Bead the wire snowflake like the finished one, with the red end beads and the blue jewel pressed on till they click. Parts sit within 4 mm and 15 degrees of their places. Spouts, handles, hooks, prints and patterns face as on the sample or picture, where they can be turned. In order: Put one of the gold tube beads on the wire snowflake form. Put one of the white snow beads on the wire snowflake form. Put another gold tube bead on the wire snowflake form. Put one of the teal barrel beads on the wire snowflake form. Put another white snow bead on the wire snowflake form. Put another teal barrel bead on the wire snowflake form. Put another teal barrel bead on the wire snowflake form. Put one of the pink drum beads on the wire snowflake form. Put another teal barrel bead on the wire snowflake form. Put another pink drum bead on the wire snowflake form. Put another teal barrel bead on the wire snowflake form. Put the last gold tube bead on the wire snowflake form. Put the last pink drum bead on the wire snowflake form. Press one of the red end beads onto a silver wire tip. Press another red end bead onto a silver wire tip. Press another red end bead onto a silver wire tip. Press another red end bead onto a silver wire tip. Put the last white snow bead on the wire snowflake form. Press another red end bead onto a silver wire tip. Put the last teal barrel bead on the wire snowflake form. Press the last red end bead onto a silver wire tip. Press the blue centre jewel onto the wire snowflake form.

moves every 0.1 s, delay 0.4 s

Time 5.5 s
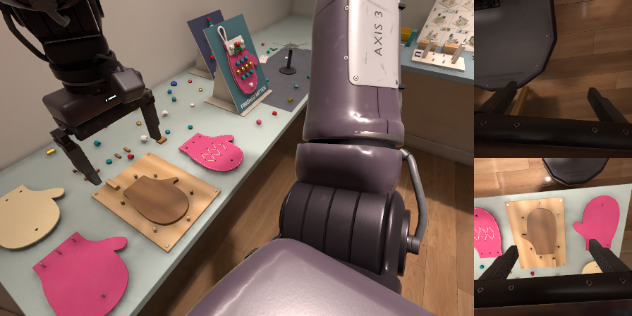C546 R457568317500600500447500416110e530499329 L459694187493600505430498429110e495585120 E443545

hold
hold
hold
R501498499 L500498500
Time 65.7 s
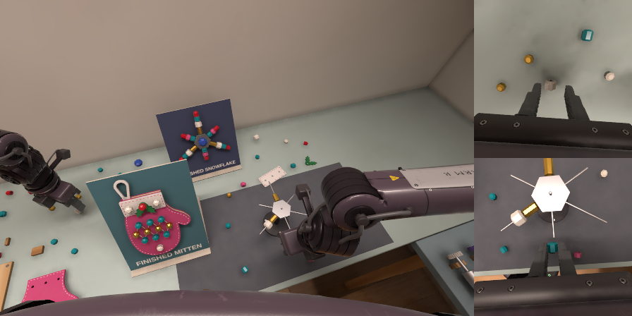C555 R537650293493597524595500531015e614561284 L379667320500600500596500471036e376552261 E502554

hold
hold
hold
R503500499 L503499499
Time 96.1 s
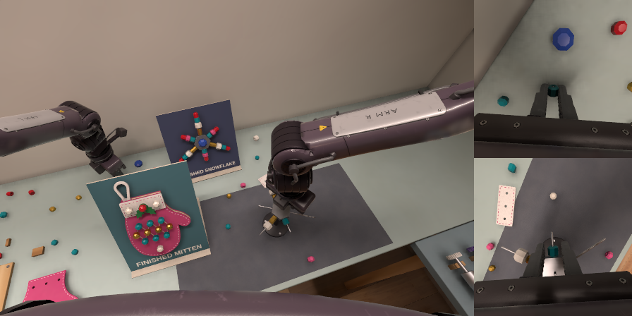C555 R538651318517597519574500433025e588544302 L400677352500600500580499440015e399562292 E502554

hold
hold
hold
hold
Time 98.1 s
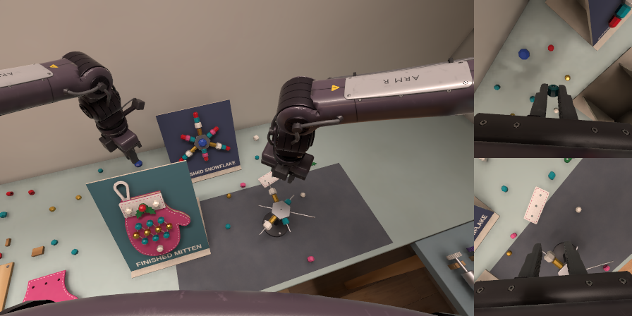C555 R533638333507599514592500461034e590537300 L426643349498600498578501438015e395546289 E502554

R494499524497486500500 L557478484501498499500e527483514
R497502514499493500500 L558481481501498499500e530482513
R498504505 L557483478501497499500e531484512
L555489473501496500500e530491512
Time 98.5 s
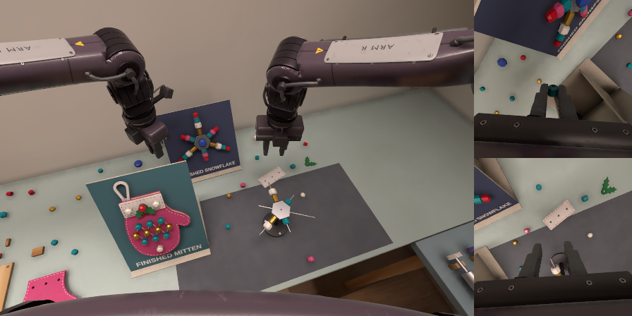C556 R527633350500600502600500504034e580533302 L449630344498600498579500438015e402537293 E502554

R501501499 L552496467500496500500
L542507459498497500500e529500511
L532518452497498501500e526501509
L525526450e524510510
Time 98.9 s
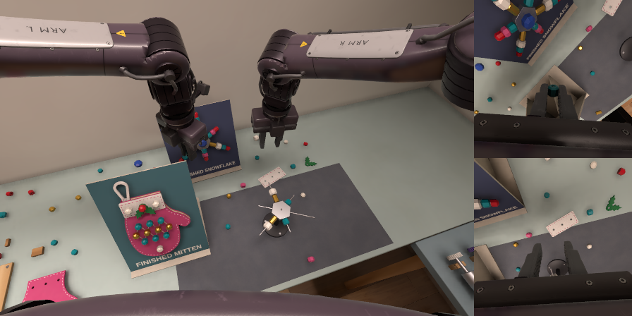C556 R525635355500600500599500513034e572534305 L474622336499600500581501441015e414528299 E502554

L523531451499502500500e523518511
L525533454500505499500e528521511
L528533458501507499500
L530529464502507499500
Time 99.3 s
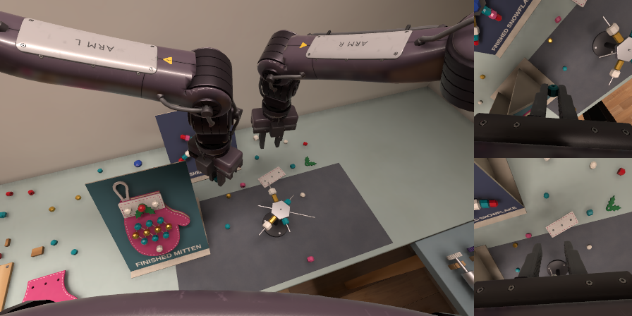C556 R525635356500600500599500513034e572535305 L491627318498600497583500444015e426527303 E502554

L529526471502506498500e533527505
L523520480501505498500e522523503
L516514488501504499500
L509508495
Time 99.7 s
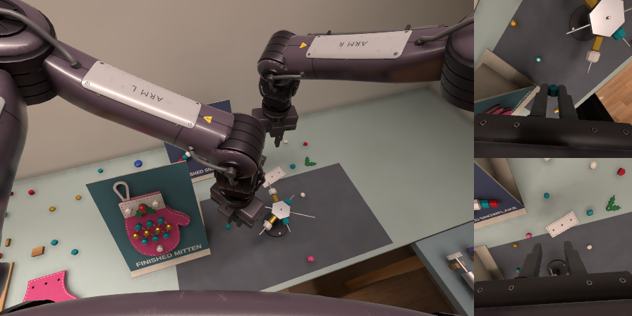C556 R525635356500600500599500513034e572535305 L503642298498600498578500438015e439536308 E502554

L505505497
L502502499
hold
hold
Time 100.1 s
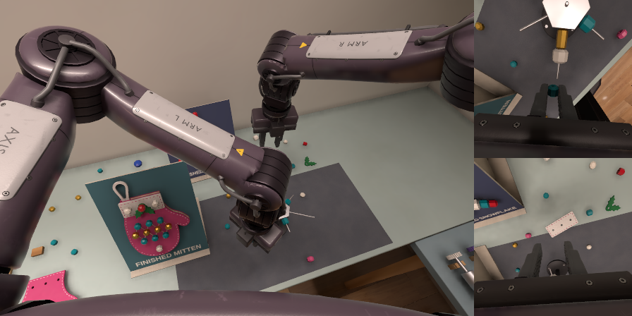C555 R525635356500600500599500513034e572535305 L512650291499600500574500433015e450545310 E502554

hold
hold
L498500499
R499499498 L497500499
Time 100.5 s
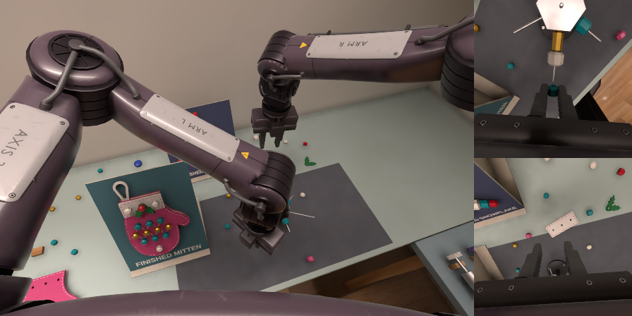C555 R525635356500600500599500513034e572535305 L513651291500600500574500433015e452546310 E502554

hold
hold
R499499499
hold
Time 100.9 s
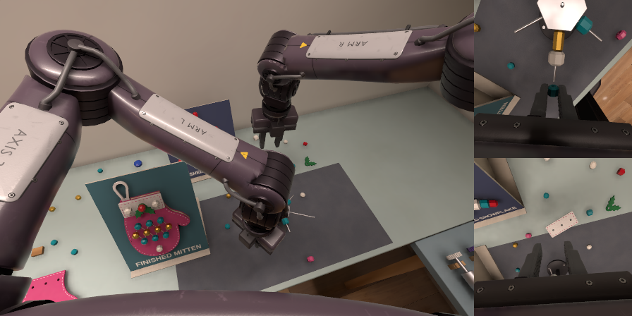C555 R525635356500600500599500513034e572535305 L513651291499600500574500433015e452546310 E502554

hold
hold
hold
hold
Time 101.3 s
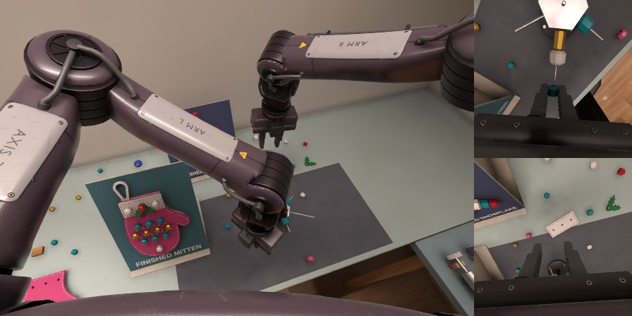C555 R525635356500600500599500513034e572535305 L513651291500600500574500433015e452546310 E502554

hold
hold
hold
L501499500
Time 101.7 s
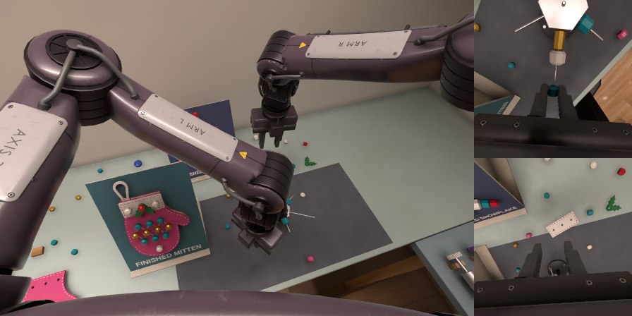C555 R525635356500600500599500513034e572535305 L513651291500600500574500433015e452546310 E502554

L502499501
L503499501
L503499502
L503500502
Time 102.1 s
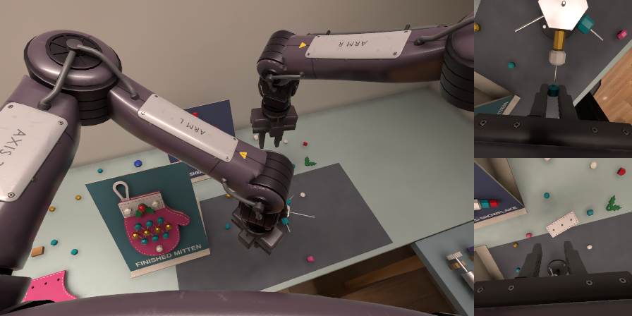C555 R525635356500600500599500513034e572535305 L513651291500600500574500433015e452546310 E502554

L503500503
L503499504
L504499505
L506499506
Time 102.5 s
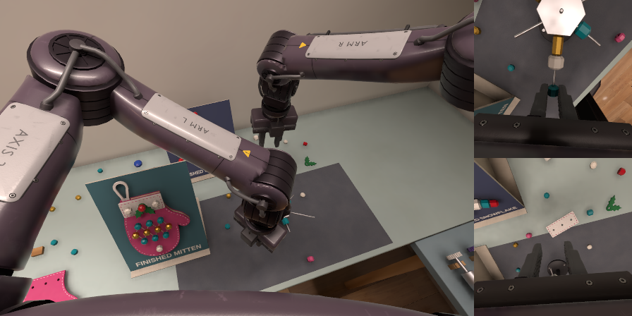C555 R525635356500600500599500513034e572535305 L514651292499600500574500433015e453546310 E502554

L506500506
L505500505
L503499503500500499510
L502499501
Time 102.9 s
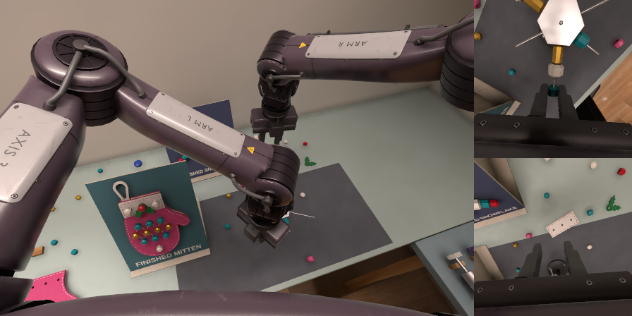C555 R525635356500600500599500513034e572535305 L516651295499600500574500433015e454546310 E502554

hold
hold
hold
hold
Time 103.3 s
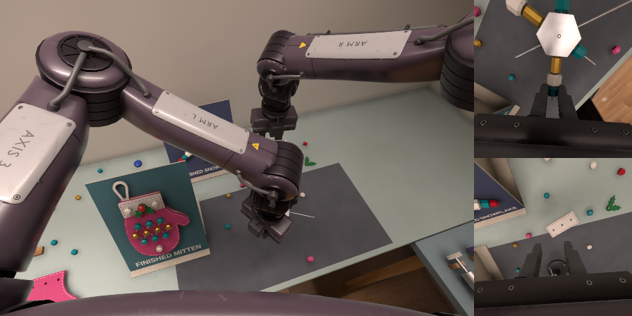C556 R525635356500600500599500513034e572535305 L518651297500600500574500433015e455546309 E502554

hold
hold
hold
hold
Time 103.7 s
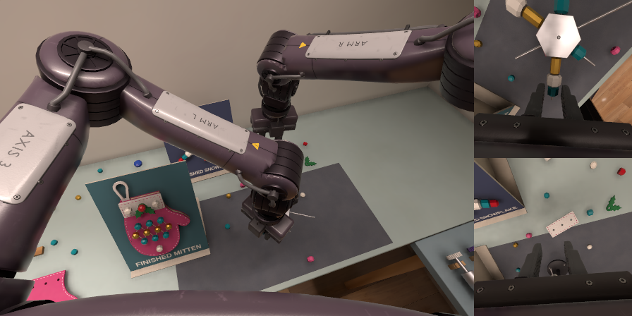C555 R525635356500600500599500513034e572535305 L518651297500600500574500433025e455546309 E502554

hold
hold
hold
hold
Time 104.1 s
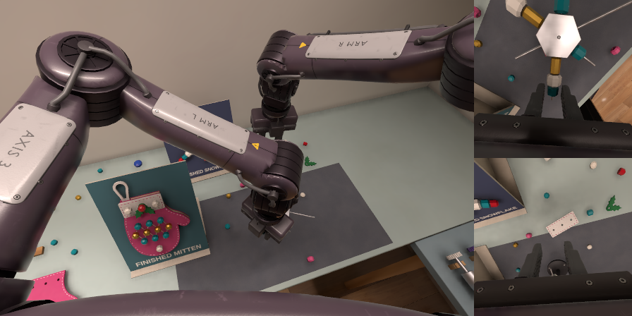C555 R525635356500600500599500513034e572535305 L518651297500600500574500433025e455546309 E502554

hold
hold
hold
hold
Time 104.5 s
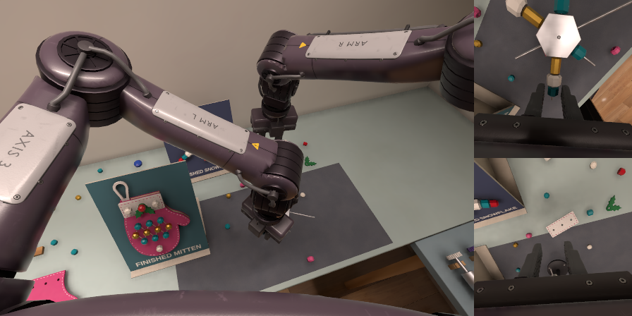C555 R525635356500600500599500513034e572535305 L518651297500600500574500433025e455546309 E502554

hold
hold
hold
hold
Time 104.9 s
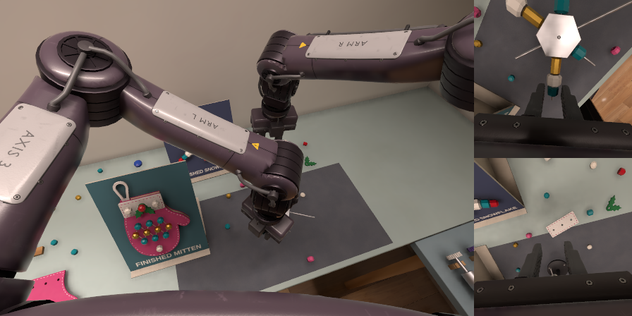C555 R525635356500600500599500513034e572535305 L518651297500600500574500433025e455546309 E502554

hold
hold
hold
hold
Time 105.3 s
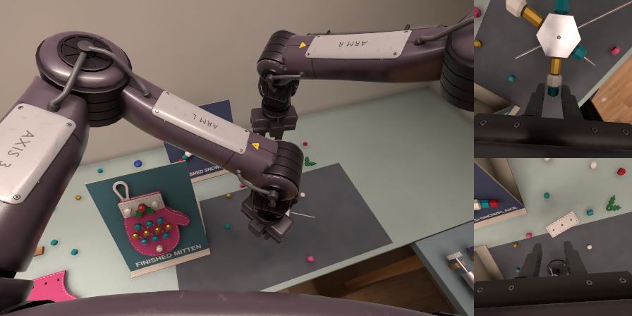C555 R525635356500600500599500513034e572535305 L518651297500600500574500433025e455546309 E502554

hold
hold
hold
hold
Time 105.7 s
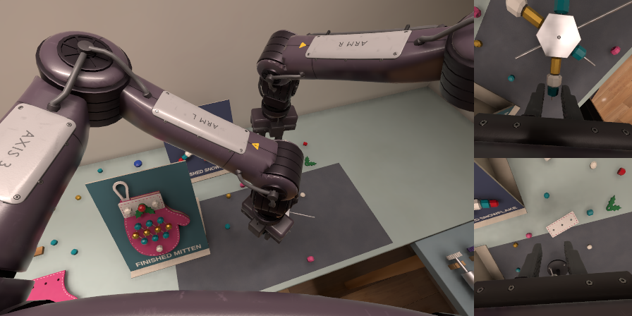C555 R525635356500600500599500513034e572535305 L518651297500600500574500433025e455546309 E502554

hold
hold
hold
hold
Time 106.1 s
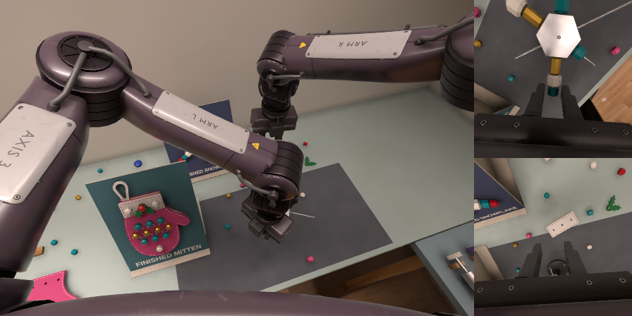C555 R525635356500600500599500513034e572535305 L518651297500600500574500433025e455546309 E502554

hold
hold
hold
hold
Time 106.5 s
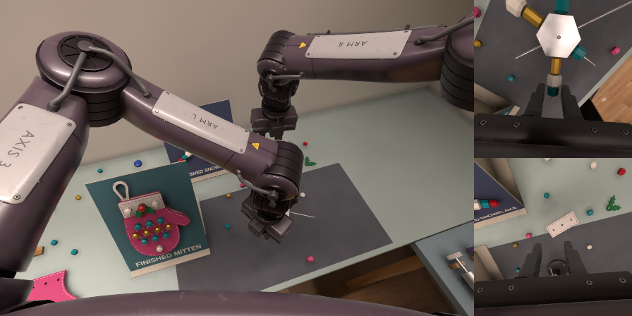C555 R525635356500600500599500513034e572535305 L518651297500600500574500433025e455546309 E502554

hold
hold
hold
hold
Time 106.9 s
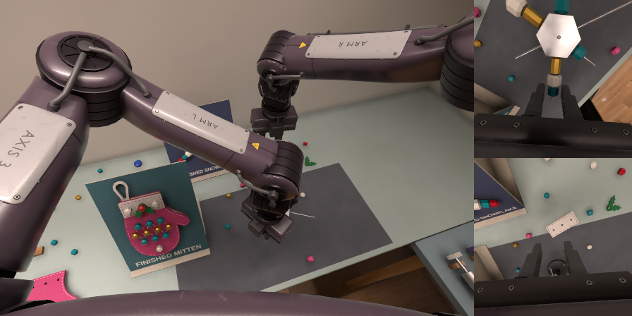C555 R525635356500600500599500513034e572535305 L518651297500600500574500433025e455546309 E502554

hold
hold
hold
hold
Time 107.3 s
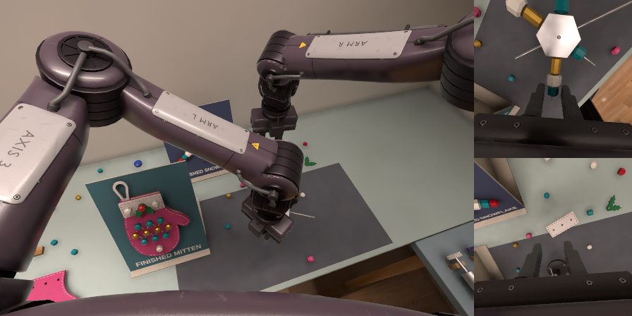C555 R525635356500600500599500513034e572535305 L518651297500600500574500433025e455546309 E502554

L498494499
L497489501500499500500
L492483505500497500500
L486477509500496501507
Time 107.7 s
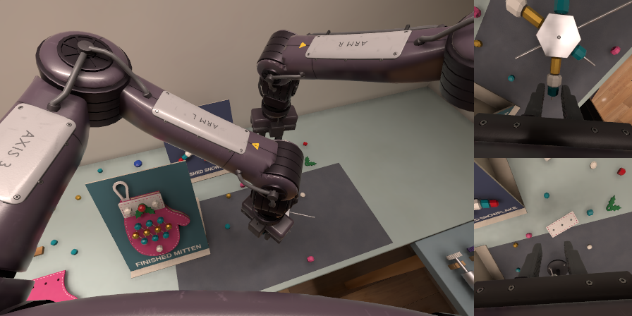C555 R525635356500600500599500513034e572535305 L518651297500600500574500433025e455546309 E502554

L477473518500494501500
L470472527500493500500
L464472536499494500500
L461473542499496500500
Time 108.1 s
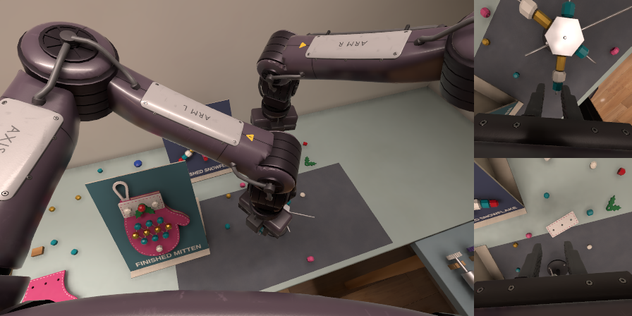C555 R525635356500600500599500513034e571535305 L516645299500600500576500435025e452543309 E502554

L459476545500497500500
L457480544e469485489
L453484542501498500500
L449489538501498500500
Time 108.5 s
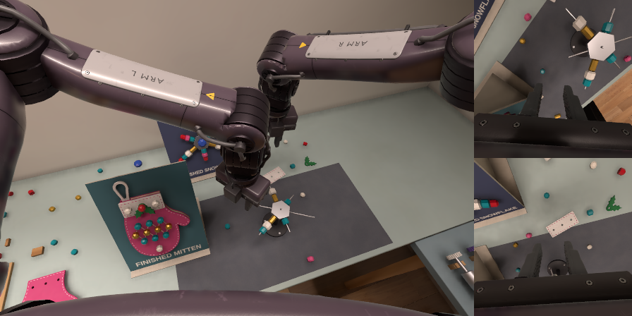C555 R525635356500600500599500513034e572535305 L502633312500600499581500442032e438536308 E502554

L444497530501497500500
L440503523501495500500
L438510514501494500500
L438516508501494500500e469508482
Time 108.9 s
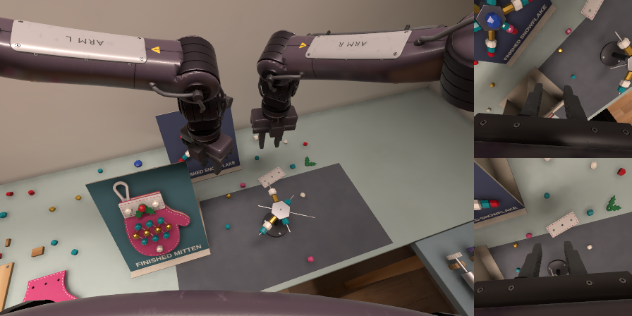C556 R525635355500600500599500513034e572535305 L482626332500600500583500445032e422529303 E502554

L439522503500494500500e472510482
L441526500501494501500e474513482
L443530497501495501500e475523483
L444533496500495500500e477527483
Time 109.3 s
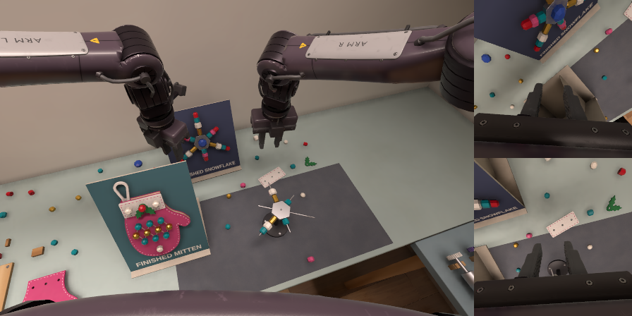C556 R525635355500600500599500513034e572535305 L456628341501600500587499451032e406531295 E502554

L445536495500495500500e481528484
L448537494500495501500
L452538494500495501500
L456537494500496500500e494522495
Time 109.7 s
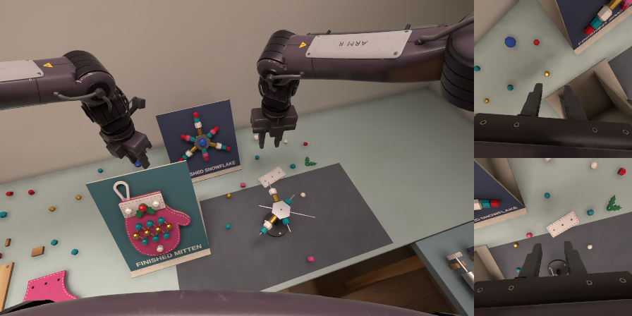C556 R525635356500600500599500513034e572535305 L430641341501600501591500458032e393537286 E502554

L464532495500497500500e498520498
L472526495e501514502
L483518496e502511503
L492511497501499501500e502508503
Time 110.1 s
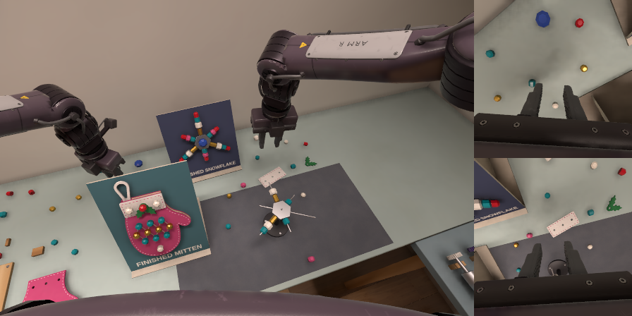C555 R525635356500600500599500513034e573535305 L407658339500600500594500465032e386547279 E502554

L497504499
hold
hold
hold
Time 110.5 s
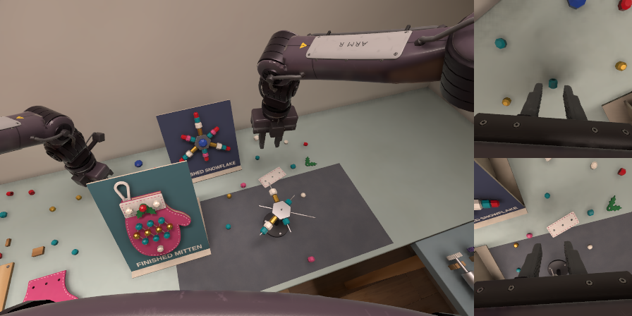C556 R525635356500600500599500513034e573535305 L396669337501600500595499467032e385554278 E502554

hold
hold
L503498499
hold
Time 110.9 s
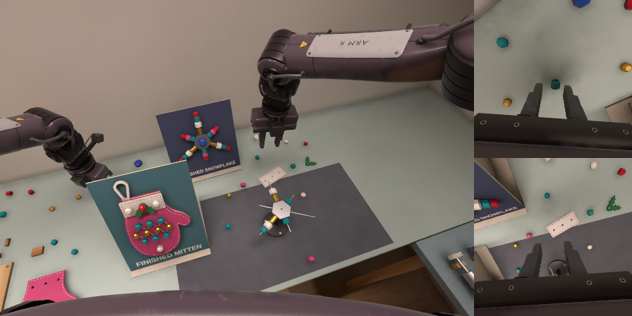C556 R525634356500600500599500513034e573534305 L395669337500600500595500468032e385554278 E502554

L503499499
hold
hold
hold
